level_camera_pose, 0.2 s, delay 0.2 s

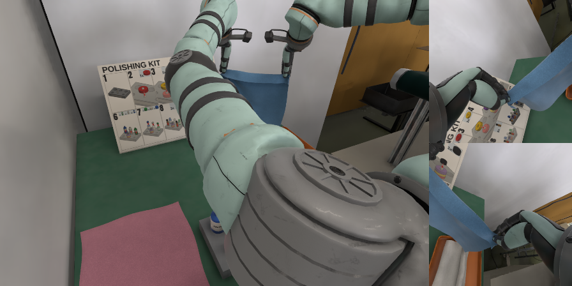R 215 263 728, 0 100 0, 20 0 98, 0, tips 15 37 102, 18 49 105, 3 44 105. L 30 262 775, -5 100 3, -15 2 -99, 0, tips 14 -30 103, 16 -41 103, 4 -33 103. Base. Camera 532, 0 58 82, 100 0 0
R554566432500600500520500598000t500500500i500500500m500500500 L507565444495600503485502401000t500500500i500500500m500500500 B500500500

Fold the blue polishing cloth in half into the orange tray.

Rt500512495i498488496m501495498 L507565444496600503485502401000t501485494i501506497m500502499 B501503390
